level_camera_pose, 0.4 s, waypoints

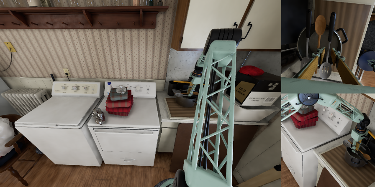R 574 587 934, 1 100 9, -4 9 -99, 30. Base. Camera 762, 0 53 85, 100 0 0
R644647483501600509496509401030 B500500500

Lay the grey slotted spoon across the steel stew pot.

R642636470501600509496509400029
